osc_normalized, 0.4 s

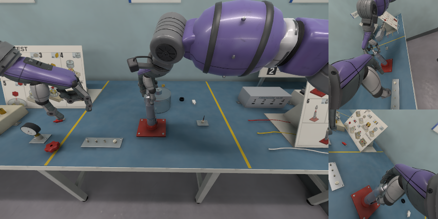R 567 54 168, 1 0 -100, 87 49 1, 37, tips 17 21 124, 24 73 125, 6 73 125, -10 41 66. L 451 235 203, 0 1 -100, -49 87 0, 32, tips 15 -14 124, 15 -79 126, 6 -44 74, -10 -40 65. Base. Head 0 40. Camera 203 0 417, 77 0 -64, 0 -100 0

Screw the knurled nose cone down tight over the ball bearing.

[0.000, 0.000, 0.000, 0.000, 0.000, -0.042, 0.42, -0.007, 0.032, 0.000, 0.001, -0.029, 0.001, 0.000, -0.030, 0.004, 0.000, 0.000, 0.000, 0.000, 0.000, 0.000, 0.000, 0.000, 0.000, 0.33, 0.000, 0.000, 0.000, 0.000, 0.000, 0.000, 0.000, 0.000, 0.000, 0.000, 0.000, 0.000, 0.000, 0.000, 0.000, 0.000, 0.000]
